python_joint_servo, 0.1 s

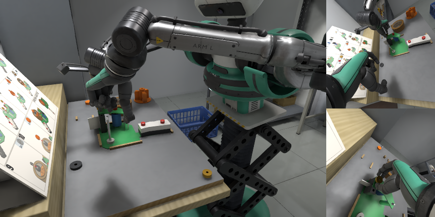R joints 120 10 -116 74 96 -107 148, 549 -99 112, 1 -1 -100, -4 -100 0, 21, tips 14 29 124, 24 66 125, 6 66 126, -10 42 56, -22 42 51. L joints 128 59 -107 94 128 -66 -40, 527 200 212, 1 -1 -100, -35 94 -1, 37, tips 15 -11 113, 15 -83 114, 7 -44 74, -10 -40 66, -21 -39 60. Torso joints 212. Base. Camera 587 643 440, -33 -84 -43, -93 36 -1
right.servo_j([2.086, 0.177, -2.019, 1.298, 1.677, -1.876, 2.588])
right.gripper.move(0.021)
right.move_thumb(0.014, 0.029, 0.124)
right.move_index(0.024, 0.066, 0.125)
right.move_middle(0.006, 0.066, 0.126)
right.move_ring(-0.010, 0.042, 0.056)
right.move_little(-0.022, 0.042, 0.051)
left.servo_j([2.226, 1.034, -1.868, 1.635, 2.226, -1.158, -0.695])
left.gripper.move(0.037)
left.move_thumb(0.015, -0.011, 0.113)
left.move_index(0.015, -0.083, 0.114)
left.move_middle(0.007, -0.044, 0.074)
left.move_ring(-0.010, -0.040, 0.066)
left.move_little(-0.021, -0.039, 0.060)
torso.move(0.212)
base.move(0.000, 0.000, 0.000)

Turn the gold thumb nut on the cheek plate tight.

right.servo_j([2.162, 0.305, -2.033, 1.580, 1.500, -1.686, 2.306])
right.gripper.move(0.031)
right.move_thumb(0.014, 0.021, 0.124)
right.move_index(0.024, 0.073, 0.125)
right.move_middle(0.006, 0.073, 0.126)
right.move_ring(-0.010, 0.041, 0.058)
right.move_little(-0.022, 0.041, 0.052)
left.servo_j([2.228, 1.034, -1.867, 1.636, 2.225, -1.159, -0.694])
left.move_thumb(0.014, -0.011, 0.113)
left.move_middle(0.007, -0.044, 0.075)
left.move_ring(-0.010, -0.040, 0.065)
left.move_little(-0.021, -0.039, 0.059)
